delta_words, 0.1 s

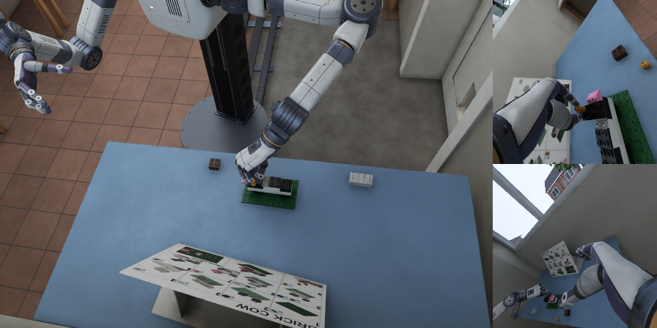R -548 662 644, 93 19 -30, -31 3 -95, 96, tips 15 -12 123, 21 106 124, 4 106 125, -13 107 122, -28 104 102. L -65 892 471, 0 93 -38, 98 6 16, 4, tips 15 -32 124, 16 -58 125, 6 -45 62, -10 -43 56, -22 -42 51. Base. Camera 1002, -8 86 51, 100 9 0

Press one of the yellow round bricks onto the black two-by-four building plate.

R near 1 L right 1 down 3 away 1 tipaway 0 close 4t503488497i502511496m500500500r500500500l500500500 B500500500
